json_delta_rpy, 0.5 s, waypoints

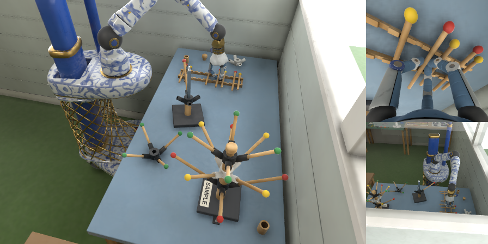R 592 74 23, 13 -2 -99, 98 -17 13, 4, tips 0 -15 146, 6 6 144, -6 6 144. Base. Camera 469 -1070 819, -4 70 -71, 100 7 1

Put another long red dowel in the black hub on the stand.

{"arm": {"position": {"x": -0.2, "y": -1.8, "z": 17.8}, "rotation": {"roll": 0.0, "pitch": 0.0, "yaw": -0.2}, "grip": 0.00, "thumb": {"thumb_x": 0.0, "thumb_y": 17.4, "thumb_z": -9.6}, "index": {"index_x": -12.0, "index_y": -12.0, "index_z": -9.0}, "middle": {"middle_x": 12.0, "middle_y": -13.4, "middle_z": -9.8}}, "base": {"forward": 0.0, "left": -0.2, "turn_left": 0.0}}
